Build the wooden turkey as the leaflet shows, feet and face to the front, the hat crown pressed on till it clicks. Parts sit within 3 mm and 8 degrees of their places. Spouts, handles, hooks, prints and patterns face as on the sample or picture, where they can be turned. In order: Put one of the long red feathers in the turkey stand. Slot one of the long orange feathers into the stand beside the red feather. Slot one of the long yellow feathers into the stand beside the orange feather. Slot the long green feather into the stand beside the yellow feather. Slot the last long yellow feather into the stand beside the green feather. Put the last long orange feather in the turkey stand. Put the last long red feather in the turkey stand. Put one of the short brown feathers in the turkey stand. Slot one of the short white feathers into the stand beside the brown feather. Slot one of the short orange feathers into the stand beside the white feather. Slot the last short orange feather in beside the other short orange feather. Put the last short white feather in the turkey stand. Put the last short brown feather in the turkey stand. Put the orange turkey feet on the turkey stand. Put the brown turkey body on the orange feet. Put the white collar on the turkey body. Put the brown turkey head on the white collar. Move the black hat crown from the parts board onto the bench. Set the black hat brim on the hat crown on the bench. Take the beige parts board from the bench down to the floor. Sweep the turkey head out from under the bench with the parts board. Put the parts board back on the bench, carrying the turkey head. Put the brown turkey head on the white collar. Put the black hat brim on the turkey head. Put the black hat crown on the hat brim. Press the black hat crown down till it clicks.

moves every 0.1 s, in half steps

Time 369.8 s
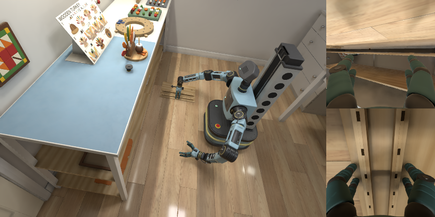C549 R571861623501600500514499599102t519441631i519559631m481560631r481441631e637771608 L576844437420531552445500416112t519566631i519434631m481434631r481566631e630755384

Re510528487
Re513538479
Re513540475
Re510540472
Re507538468
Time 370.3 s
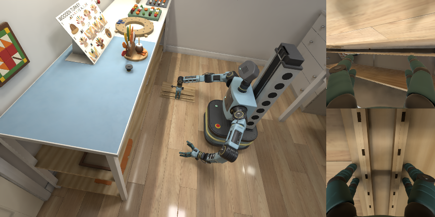C549 R571861623501600500513500599101t519441631i519559631m481560631r481441631e639777605 L576844437420531552445500416112t519566631i519434631m481434631r481566631e630755384

Re504538465
Re501536461
Re498534458
R502498501e496530457
R502484501e502524470
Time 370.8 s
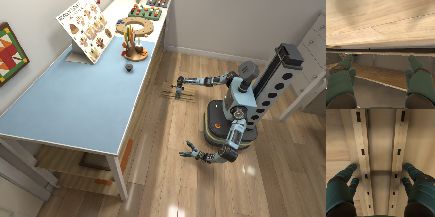C549 R571861623501600500514500599101t519441631i519559631m481560631r481441631e640784598 L576844437420531552445500416112t519566631i519434631m481434631r481566631e630755384

R502464501e510516487
R502446501501500503500e523514503
R504436500501500507500e537514511
R512438498503500519500
R519446497504500532500
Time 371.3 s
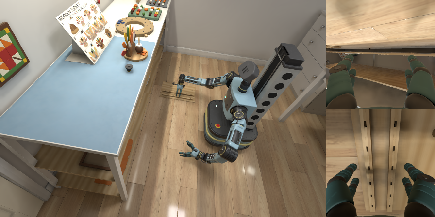C549 R572852623497600501514500599101t519441631i519559631m481560631r481441631e645788597 L576844437420531552445500416112t519566631i519434631m481434631r481566631e630755384

R525460498506500542500
R528470496506500548500
R528478495506500548500
R528482495505500550500e613526485
R528488495505500550500
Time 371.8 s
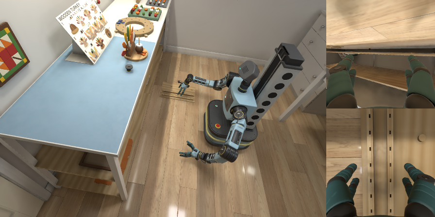C549 R577845622465593505514500599101t519441631i519559631m481560631r481441631e667794599 L576844437420531552445500416112t519566631i519434631m481434631r481566631e630755384

R528492496505500550500
R528496496507502551500
R528498496508502549500
R528500496508502549500
R528502496507500551500
